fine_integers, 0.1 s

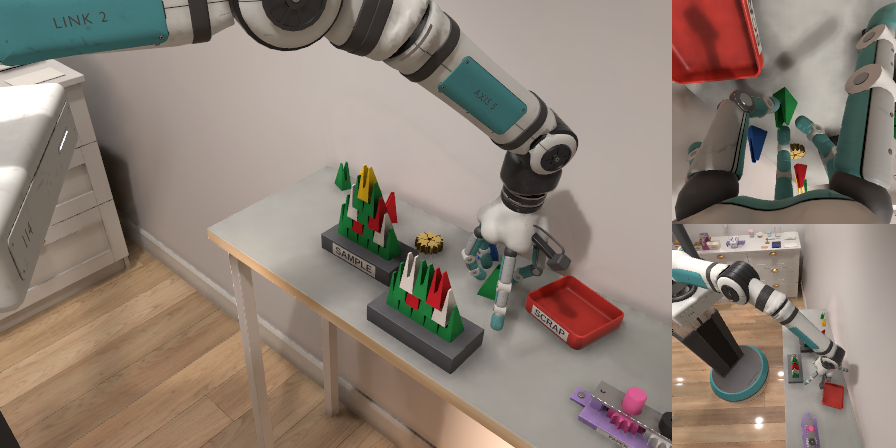R 738 146 49, -3 14 -99, -74 66 12, 30, tips 0 -23 146, 109 -35 133, 13 19 146, -14 19 146, -113 -37 129. Base. Camera 352 -503 652, 16 80 -58, 98 -20 -2
73783,14550,4940,-12698,28335,2267,2994,0,-2269,14640,10904,-3505,13273,1350,1886,14643,-1371,1851,14648,-11254,-3681,12927,0,0,0

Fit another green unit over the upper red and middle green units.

73777,14533,4778,-12695,28335,2264,2975,0,-2264,14643,11344,-3645,12831,1360,1855,14637,-1357,1846,14651,-11233,-3648,12972,-19,16,0
